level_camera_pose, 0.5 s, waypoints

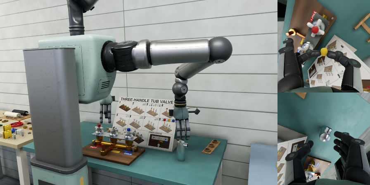R 199 410 1105, 1 100 -2, 5 -2 -100, 57, tips 0 -39 145, 23 36 147, 0 36 147, -23 36 147. L -203 373 1332, 2 100 -5, 0 5 100, 12, tips 0 16 128, 23 -86 142, 0 -14 130, -23 -78 145. Base. Camera 545, -1 17 99, 100 4 0
R550603526501600498505498400057t500500500i500500500m500500500r500500500 L449593583502600495500505600012t500500500i500500500m500500500r500500500 B500500500

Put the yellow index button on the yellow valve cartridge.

R550603526501600498505498400058i500501500 L459596565503600495472506596000t500489493m500518490
